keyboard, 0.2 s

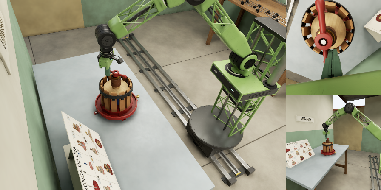R -140 769 920, 1 100 0, -20 0 -98, 0. Base. Camera 1819, 5 70 71, 100 -7 0

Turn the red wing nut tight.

> d16 w30
